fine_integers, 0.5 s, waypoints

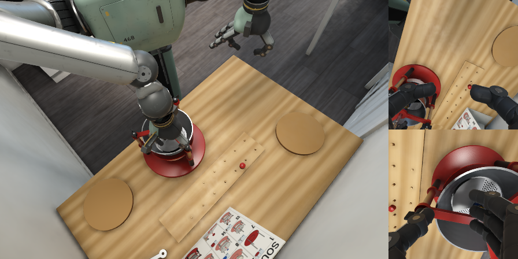R 466 -45 216, 0 0 -100, -77 -63 0, 46, tips 0 -34 145, 23 29 147, 0 29 146, -23 29 147. L 345 259 353, 0 0 -100, 71 70 0, 40, tips 0 29 129, 23 -102 129, 0 -28 130, -23 -102 129. Base. Camera 766 -38 873, -42 10 -90, 37 93 -7
46560,-4542,21577,-28364,13406,4,4590,0,-3448,14548,2303,2885,14666,0,2912,14642,-2303,2915,14665,34468,25927,35300,12114,28976,-2,3990,0,2946,12914,2303,-10222,12925,0,-2814,13040,-2303,-10247,12926,0,0,0

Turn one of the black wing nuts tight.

47447,-1388,21466,-29695,10263,-42,4136,0,-2929,14418,2303,2945,14675,0,2858,14708,-2303,2854,14627,34391,26049,35295,12110,28977,15,3989,0,2945,12836,2303,-10179,12992,0,-2865,13070,-2303,-10269,12966,-14,2,6
